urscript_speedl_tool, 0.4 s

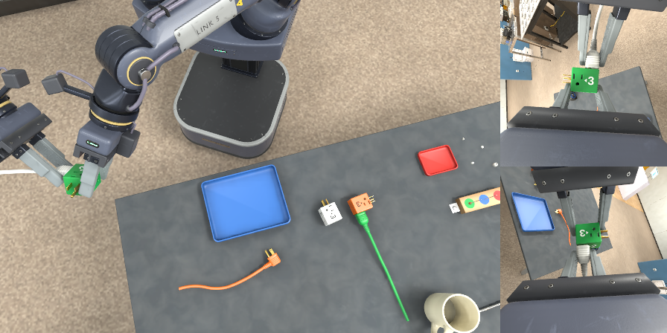R -324 593 169, 61 55 -57, -6 -68 -73, 23. L -264 586 155, -42 68 -60, 7 68 73, 44. Camera 936, -1 96 29, 100 1 0

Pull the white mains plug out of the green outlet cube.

speedl(in_tool([-0.013, 0.000, -0.012, 0.00, -0.01, 0.00]), a=5) # right
rq_move(255) # right
speedl(in_tool([-0.015, 0.001, -0.007, -0.01, -0.02, 0.02]), a=5) # left
rq_move(174) # left
